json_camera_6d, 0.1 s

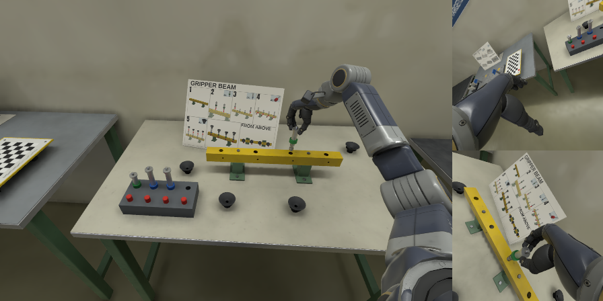R 240 -75 738, -1 78 63, -45 -56 69, 18, tips 15 29 124, 23 63 125, 6 61 125, -10 43 56, -22 42 51. L -519 174 224, 0 78 63, 29 60 -74, 96, tips 15 12 123, 21 -106 124, 4 -106 125, -13 -107 122, -28 -104 102. Base. Head -17 39. Camera 627, 0 -78 -63
{"right": {"position": [0.240, -0.075, 0.738], "rotation": [-0.892, 0.282, -0.354, -0.453, -0.565, 0.690], "gripper": 0.018, "thumb": [0.015, 0.029, 0.124], "index": [0.023, 0.063, 0.125], "middle": [0.006, 0.061, 0.125], "ring": [-0.010, 0.043, 0.056], "little": [-0.022, 0.042, 0.051]}, "left": {"position": [-0.519, 0.174, 0.224], "rotation": [0.957, -0.184, 0.225, 0.291, 0.602, -0.743], "gripper": 0.096, "thumb": [0.015, 0.012, 0.123], "index": [0.021, -0.106, 0.124], "middle": [0.004, -0.106, 0.125], "ring": [-0.013, -0.107, 0.122], "little": [-0.028, -0.104, 0.102]}, "base": [0.000, 0.000, 0.000], "head": [-0.295, 0.682]}

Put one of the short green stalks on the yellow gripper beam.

{"right": {"position": [0.242, -0.072, 0.744], "rotation": [-0.892, 0.283, -0.353, -0.453, -0.565, 0.690], "gripper": 0.003, "thumb": [0.015, 0.044, 0.120], "index": [0.022, 0.055, 0.122], "middle": [0.006, 0.053, 0.122], "ring": [-0.010, 0.043, 0.056], "little": [-0.022, 0.042, 0.051]}, "left": {"position": [-0.519, 0.174, 0.224], "rotation": [0.957, -0.184, 0.225, 0.291, 0.603, -0.743], "gripper": 0.096, "thumb": [0.015, 0.012, 0.123], "index": [0.021, -0.106, 0.124], "middle": [0.004, -0.106, 0.125], "ring": [-0.013, -0.107, 0.122], "little": [-0.028, -0.104, 0.102]}, "base": [0.000, 0.000, 0.000], "head": [-0.293, 0.682]}
